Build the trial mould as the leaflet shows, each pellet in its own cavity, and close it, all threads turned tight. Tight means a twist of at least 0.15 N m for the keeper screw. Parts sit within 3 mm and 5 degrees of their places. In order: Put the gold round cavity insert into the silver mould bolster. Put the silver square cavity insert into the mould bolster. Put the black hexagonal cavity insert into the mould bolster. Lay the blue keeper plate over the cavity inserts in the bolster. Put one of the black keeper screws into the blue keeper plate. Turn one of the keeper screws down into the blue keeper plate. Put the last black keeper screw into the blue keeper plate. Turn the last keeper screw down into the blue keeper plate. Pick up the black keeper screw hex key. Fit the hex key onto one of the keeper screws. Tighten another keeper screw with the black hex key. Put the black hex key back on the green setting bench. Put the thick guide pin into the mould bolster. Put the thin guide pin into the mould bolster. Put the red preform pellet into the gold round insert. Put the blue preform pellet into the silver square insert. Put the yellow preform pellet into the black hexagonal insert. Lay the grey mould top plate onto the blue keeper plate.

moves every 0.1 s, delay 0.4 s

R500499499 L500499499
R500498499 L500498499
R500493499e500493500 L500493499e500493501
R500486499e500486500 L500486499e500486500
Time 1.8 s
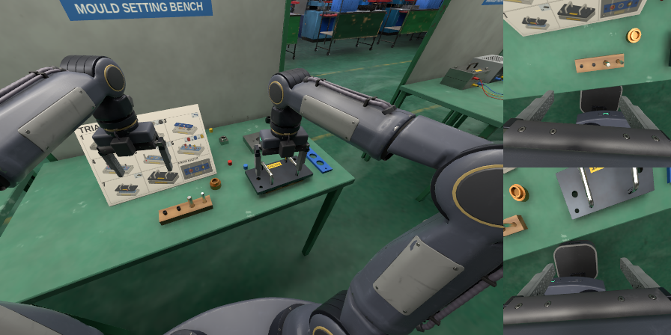C544 R520595346500600500598500517110e566538282 L432587338500600500598500517110e423538261 E490543

R500479499e500480500 L500479499e500480500
R501475499e500479501 L500475499e500479501
R501472499e500478501 L501472499e501478501
R500475499e499478500 L501475499e501478501
R500478499e499479500 L500478499e500479501
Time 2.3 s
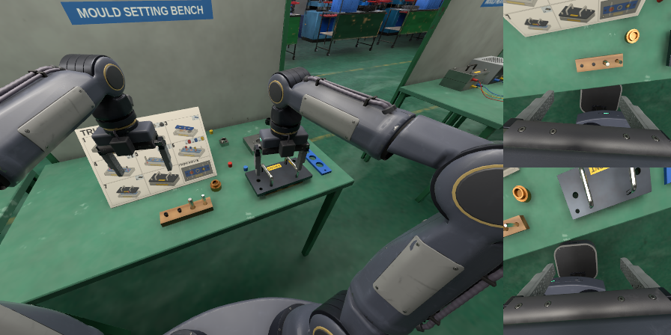C544 R520594346500600500598500517110e566539282 L432586338500600500598500517110e423539261 E490543

R500479499e500479501 L500479499e500479501
R500478499e500479501 L500478499e500479500
R500478499e500479500 L501478498e500479500
R500480499e500479500 L500480498e500479500
R501480499e500479500 L500479499e500479500
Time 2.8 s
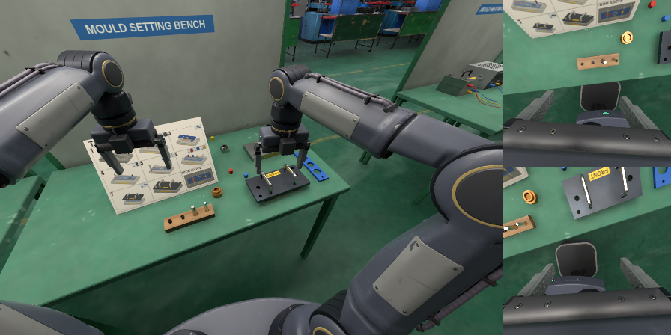C544 R520593346500600500598500517110e566539282 L432585338500600500598500517110e423539261 E490543

R501479499e500479500 L500478499e500479501
R500477498e500479500 L500477499e500479501
R500478498e500479501 L500479499e500479500
R500481499e500479501 L500481499e500479500
R500485499e500478501 L501485499e499478500
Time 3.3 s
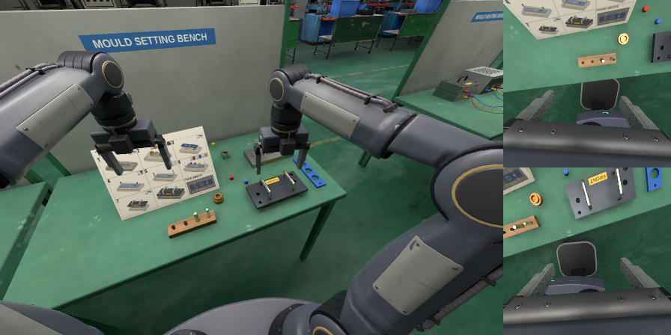C544 R521593346500600500599500517110e566539282 L432585338500600500598500517110e423539261 E490543

R500491499e500486500 L501491498e499486500
L500496499
hold
hold
hold
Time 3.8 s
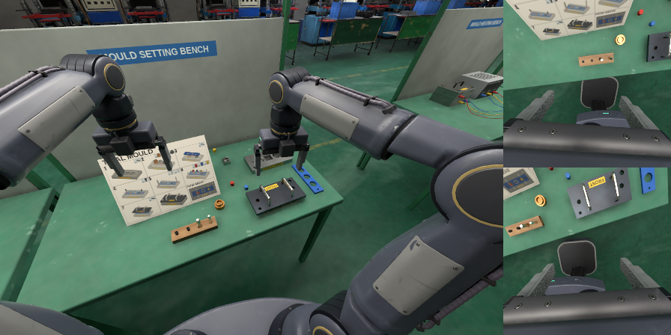C544 R520595346500600500598500517110e566539282 L432587338500600500598500517110e423539261 E490543

R492511503500500500460
R482524509500500500460
R471538516500501500460
R465546520500501500460
R462551521501501500460
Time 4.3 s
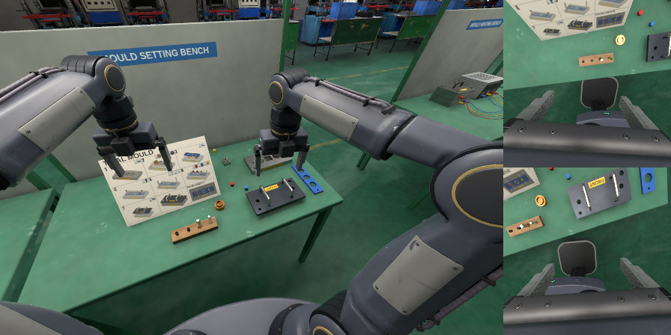C544 R520595346500600500599500517110e566538282 L432587338500600500598500517110e423538261 E490543

R461551521501501500465
R461551520
R461552521
R462551521501501501500
R461552522
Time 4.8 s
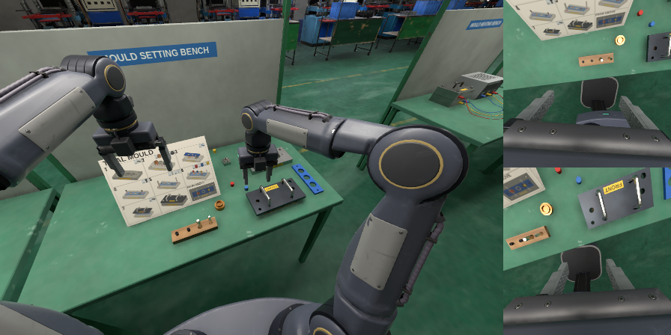C544 R504618356501600500599499516055e556541296 L432587338500600500598500517110e423538261 E490543

R461551522501501501500
R461551522
R462549521501501501500
R465547520
R472538516
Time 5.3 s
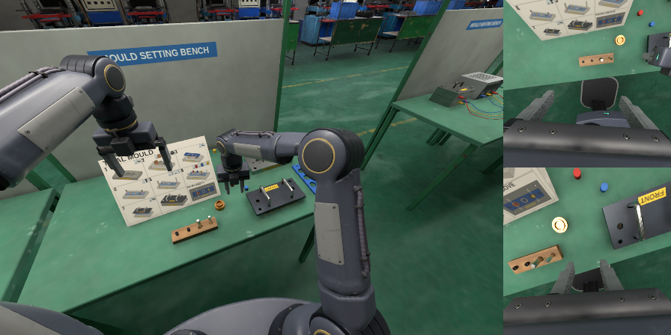C544 R483645367500600499599500515042e537554316 L432587338500600500598500517110e423538260 E490543

R481525511
R490511506
hold
hold
R501499499500501500500
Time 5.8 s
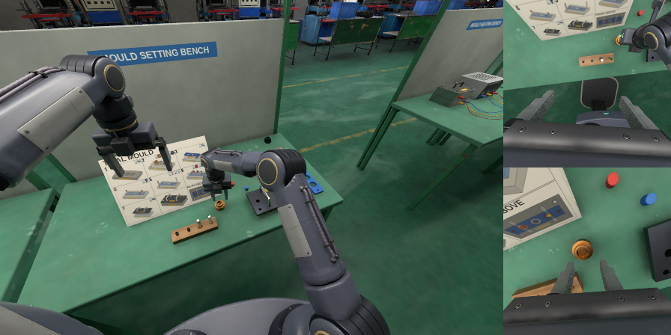C544 R466669377500600499599500514042e519576328 L432587338500600500598500517110e423538260 E490543

hold
hold
hold
hold
R502498499
R502497499
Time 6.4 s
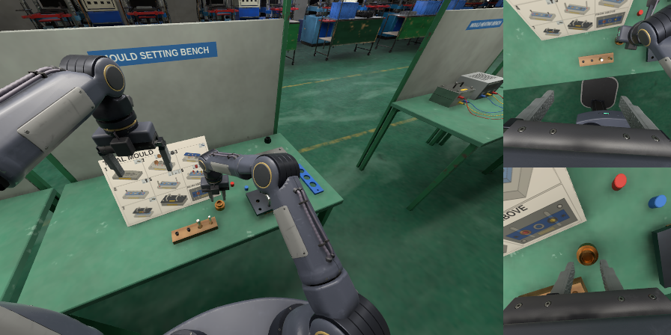C544 R464671378500600500599500513042e516580329 L432587338500600500598500517110e423538260 E490543

hold
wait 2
R501512500
R501524500
R501526500500499500500
R500518500
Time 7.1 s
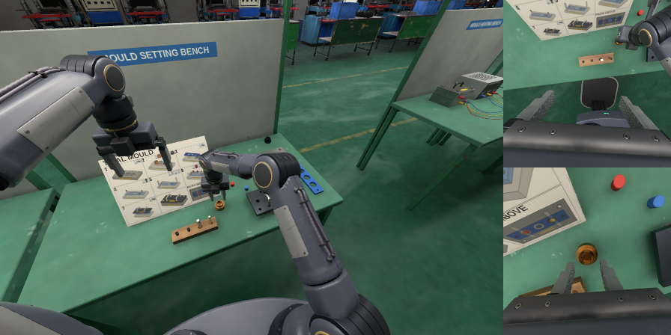C544 R464670378500600500599500513042e516579329 L432587338500600500598500517110e423538260 E490543

R501509499
R500504498
hold
R499499499500500501460
R498499499500500501460
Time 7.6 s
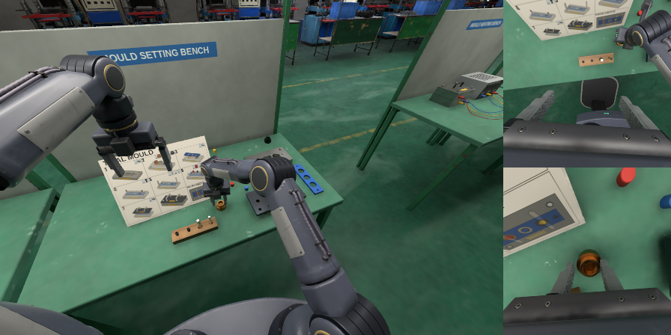C544 R464680379501600500599500514042e514584330 L432587338500600500598500517110e423538260 E490543

R498499499500500501460
hold
R498499499501500501460
hold
hold
hold
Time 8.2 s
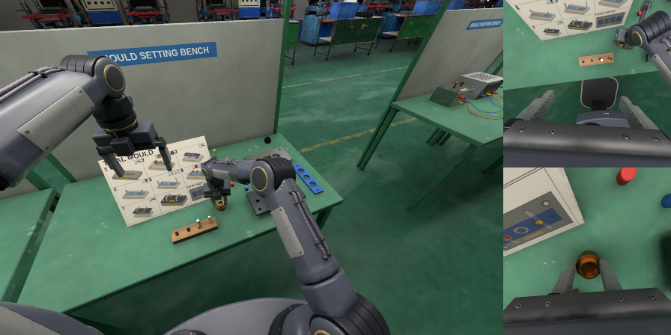C544 R464681379500600500599500513034e514585331 L432587338500600500598500517110e423538260 E490543

R503485498500500500500
R509471496
R523460494500499501500
R536458491500498500500e536464492
R537466492500498500500e534470493
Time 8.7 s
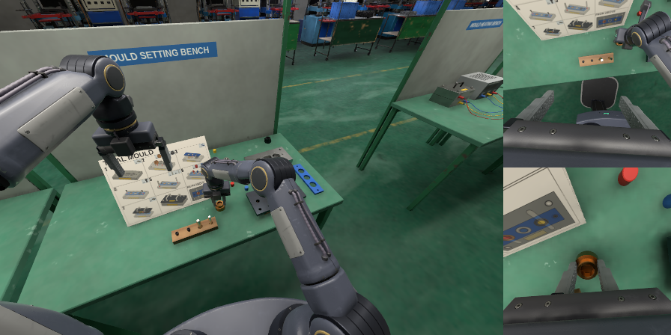C544 R464681378500600500599500514033e514585331 L432587338500600500598500517110e423538260 E490543

R529477493499498500500
R516489496
R506496498
hold
hold
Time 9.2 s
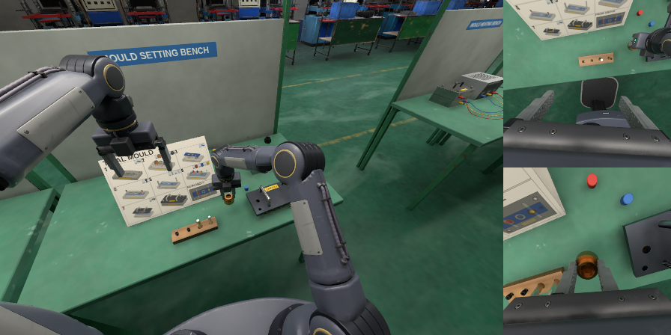C544 R478663375499600500599501516033e527570327 L432587338500600500598500517110e423538260 E490543

L501499498
B503496502
B510490504
B517482508
B524475511
B530469513
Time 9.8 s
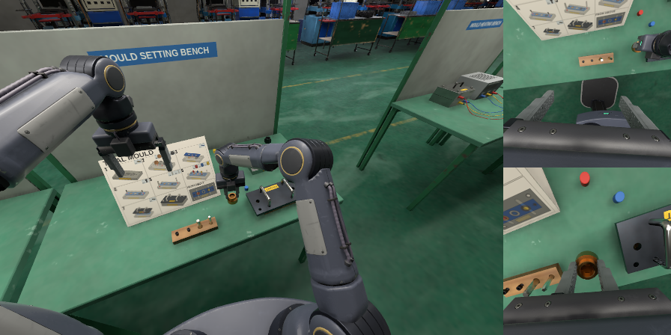C544 R480662375500600500599500517033e530567326 L432587338500600500598500517110e423538260 E490543

B536462516
B540458518
B543455520
B547452521
B548450522
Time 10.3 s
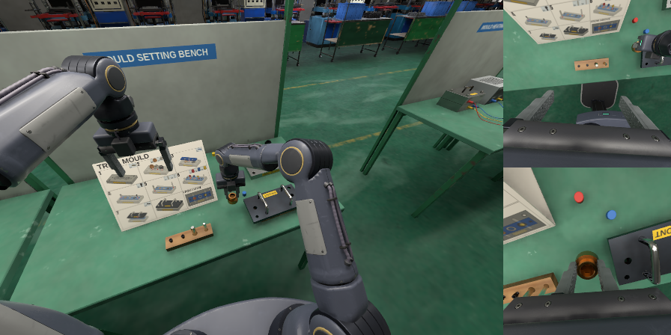C544 R481662375500600500599500517033e531567327 L432587338500600500598500517110e423538261 E490543

B550448523
B549450522
B547452521
B545454520
B540458518
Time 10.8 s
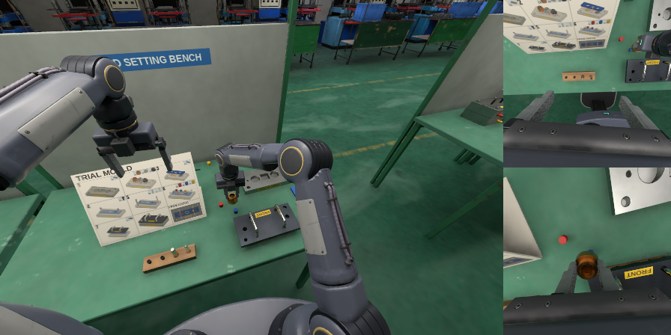C544 R480662375500600500599500517033e530567326 L432587338500600500598500517110e423538261 E490543

B536462516
B530469514
B524475511
B517482508
B510489505
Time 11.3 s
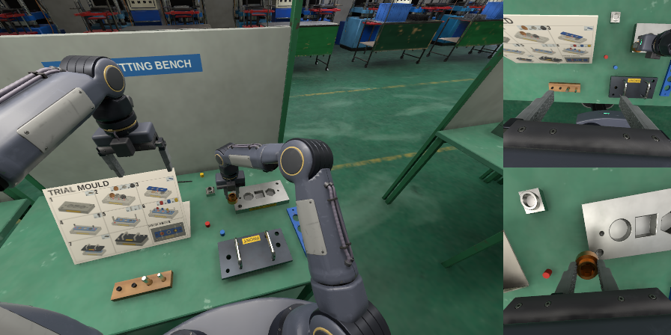C544 R480662374500600499599500517033e530567325 L432587337500600500598500517110e423538260 E490543

hold
hold
hold
E509510
E526529
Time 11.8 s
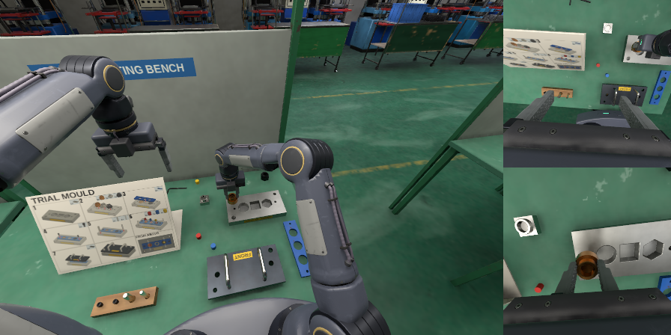C544 R480662374500600499599501517033e530567325 L432587337500600500598500517110e422538259 E490543

E541545
E541545
hold
hold
hold
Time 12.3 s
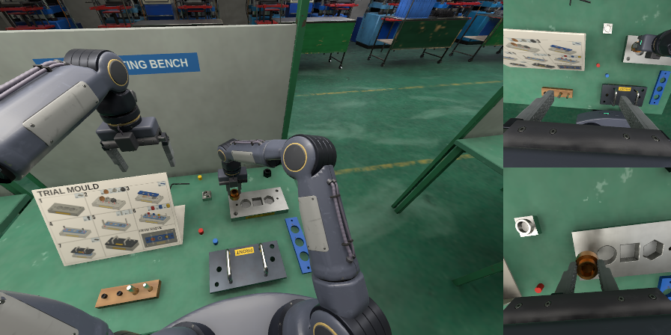C546 R485661376500600500599500513033e533566325 L435586340500600500599500514110e424537263 E492545

hold
hold
hold
hold
R511501496500499500500
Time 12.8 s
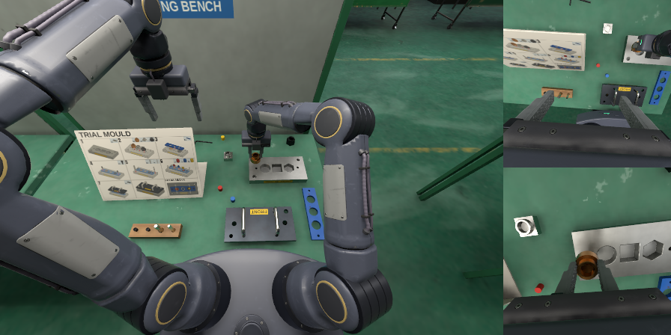C555 R506658378500600500600500499033e547563321 L452583350500600500600500500110e429534276 E500554

R521504493
R527509491500498500500
R526514491
R517516494
R508516497
R502510498
hold
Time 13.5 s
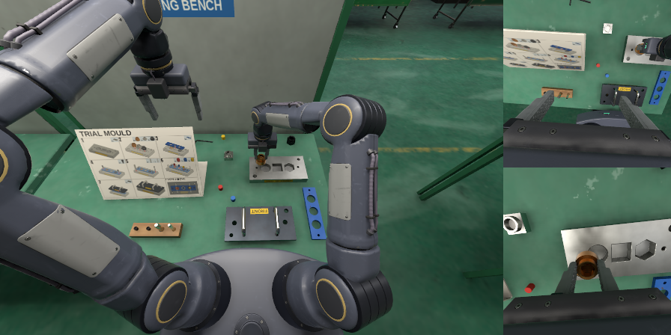C555 R513660376500600500600500501033e551562320 L452583350500600500600500499110e429534276 E500554

R500498499501499500500
hold
hold
hold
R500500500
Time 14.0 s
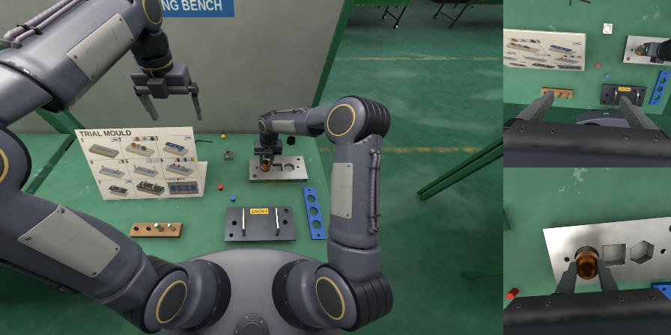C555 R518667375500600499600500501033e553563321 L452583350500600500600500499110e429534276 E500554

R500502500
R501503500
R501502500
R500502500
R500503500
R500504499
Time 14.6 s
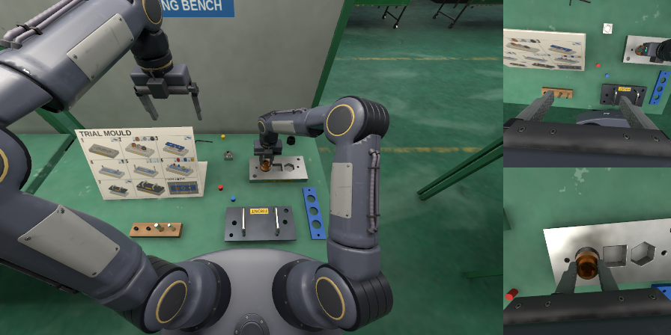C555 R518668375500600500600500502033e553563321 L452583350500600500600500499110e429534276 E500554

R501505499
R500504499
R500504499
R500504499
R501504499
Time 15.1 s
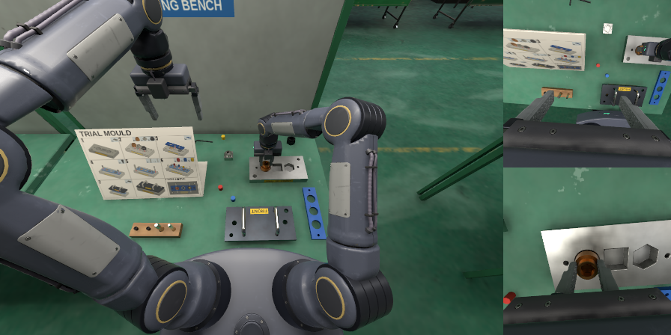C555 R518670375500600500600500502033e553565322 L452583350500600500600500499110e429534276 E500554

R501504499
R500504499
R500503499
R500502499
hold
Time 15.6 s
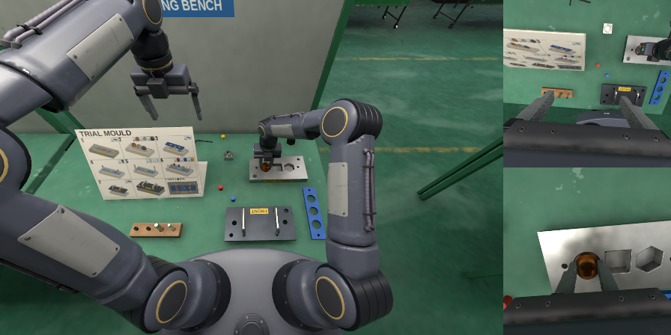C555 R518673375500600500600500502033e552566323 L452583350500600500600500499110e429534276 E500554

R500500499
R501500499
R501501499
hold
R500499499
R501499499
hold
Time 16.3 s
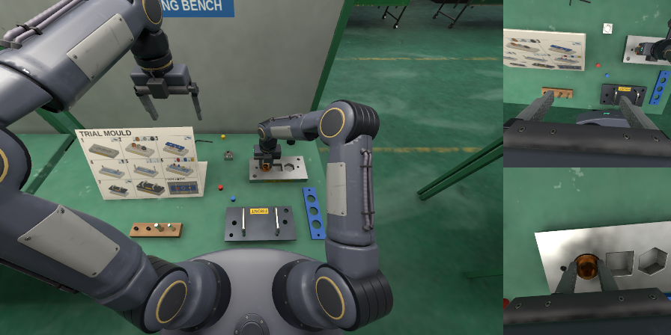C555 R518675375500600500600500502033e552567324 L452583351500600500600500499110e429534276 E500554

hold
hold
hold
R500499499500500500510
R500499499500500500508
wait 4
L501500499500500500460
R501492500 L505508504500497500460
R501483500 L511520512500493500460
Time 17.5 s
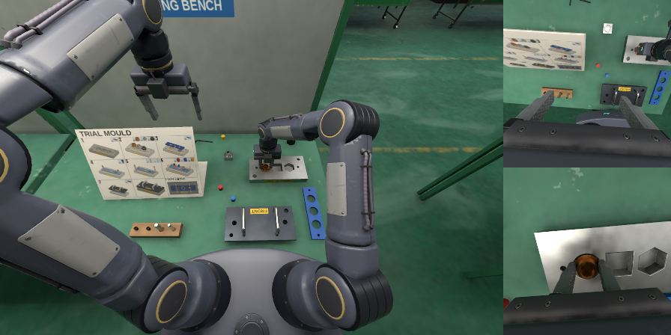C555 R518675375500600500600500502043e552567324 L452583350500600500600500499110e429534276 E500554

R507477509 L518534521500489500500
R516478520501500500500 L523544529500485500460
R528480535502500500500 L526551533500484500460
R536482547503500500500 L526552534501485500471
R541488553504500500500 L524553533501486500500
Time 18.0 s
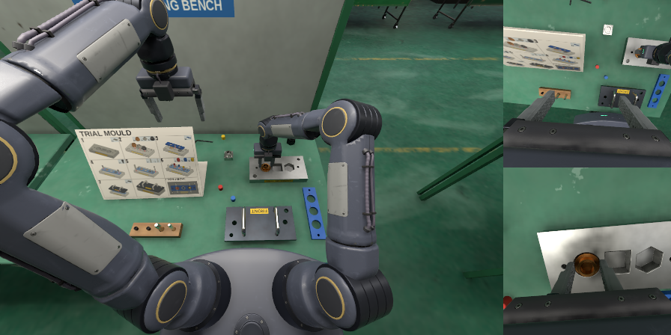C555 R518672376500600500600500502041e552566323 L454587353500600500600500504100e430535279 E500554

R543495555505499500500 L523554533501487500500
R543504554506499500500 L520556533501487500500
R542511552507499500500 L517557532501486500500
R534512543506500500500 L511558530501484500500
R525509531505500500500 L506560529501483499500
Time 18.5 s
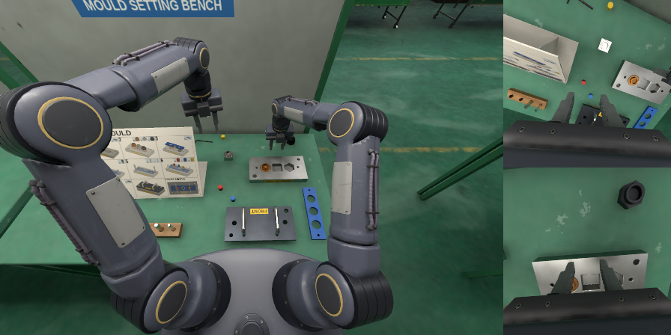C555 R532662395500600504600500502041e558571326 L466613370500600499595501530043e440541297 E500554

R514504518 L501560526501482499500
L498558523501482500500
L495550518501485500500
R500499498 L496535513501490500500
L496520507501494500500
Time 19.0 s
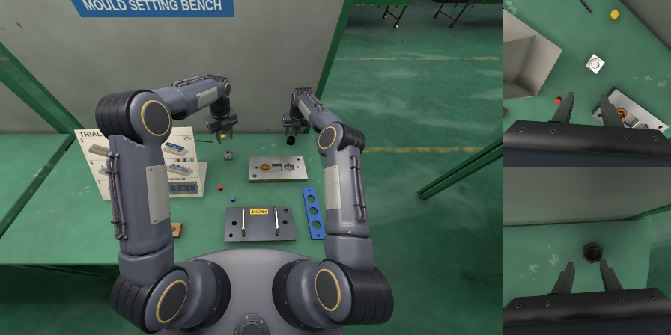C555 R552667419499599513600501503041e560593335 L474645386500600499584501555043e451557317 E500554

L499507502
L500500500
hold
hold
hold
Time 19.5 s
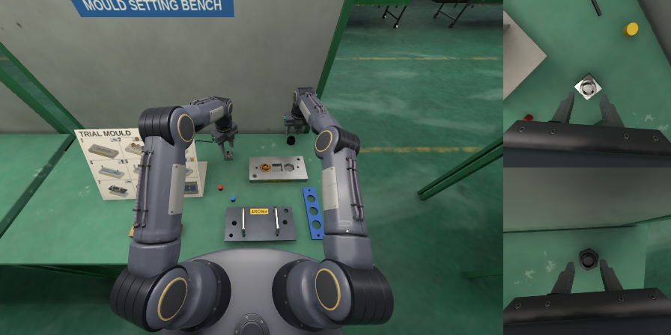C555 R553667421499599514600500503041e559596335 L473667395500600500569501573043e455572327 E500554

hold
R499499497 L499498498
hold
R499499498
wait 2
L500511499
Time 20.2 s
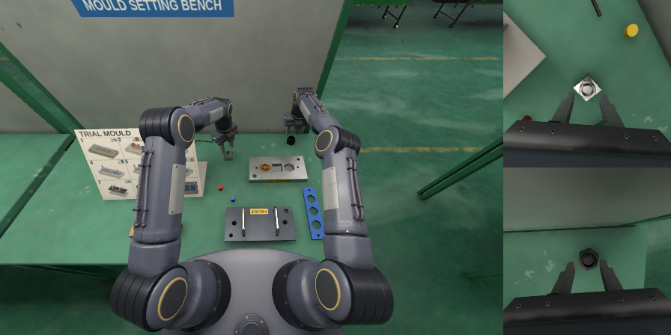C555 R553667421499599514600500503041e560596335 L473667395500600500569500573043e455572327 E500554

L501523500
L500525500
L500518499500499500500
L500509499
L500503498
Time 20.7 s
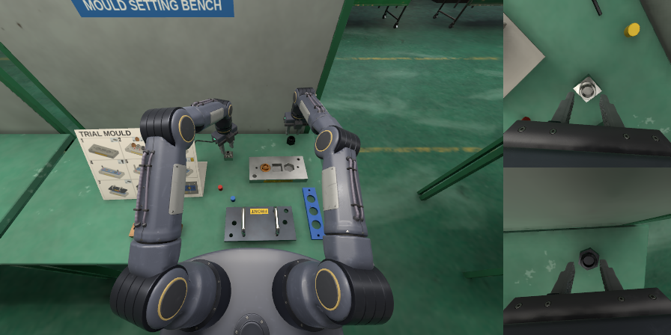C555 R553667421499599514600500503041e559596335 L473670395500600500569500573043e455573328 E500554

hold
L499499499500500500460
L500499499500500500460
L500499499500500500460
hold
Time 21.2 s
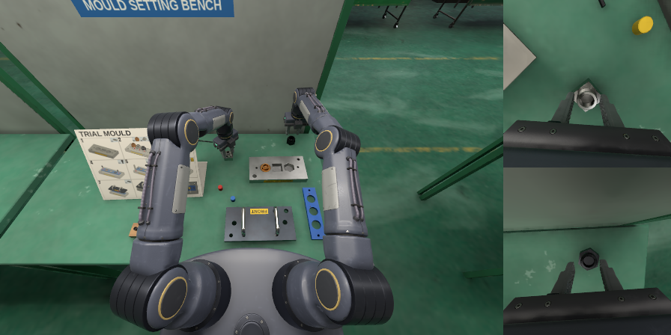C555 R553667421499599514600500503041e559596335 L473677395500600500568500573043e456578330 E500554

L500499499500500500466
hold
hold
hold
R503493484500501500500
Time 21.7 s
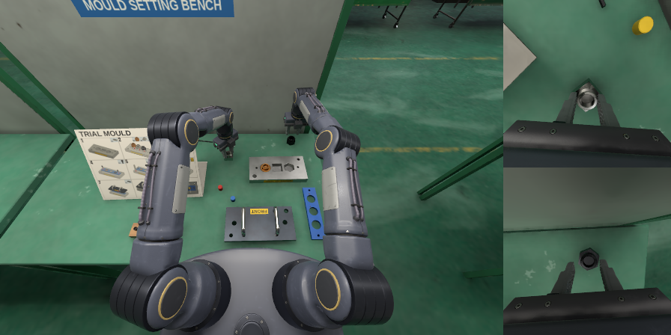C555 R553667421499599514600500503041e559596335 L473677396500600500568500573034e456578330 E500554

R507486468499502500500
R511478453498503500500
R512477446497504500500
R513475440497505500500 L501492498
R514473436497505500500e522451459 L504483497
R514472435497504500500 L517475493
R514472435496504500500 L531471488
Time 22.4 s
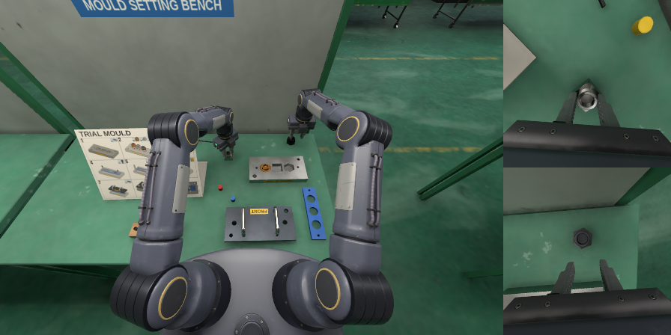C555 R556661407500599513600500500041e566579328 L473677396500600500568500573034e456578330 E500554

R514472434496505500500 L545468483
R514472434496505501500 L553468480500501499500
R514472436496505501500 L554475479
R514472436496505500500 L554483480
R513473437496504500500 L555495480
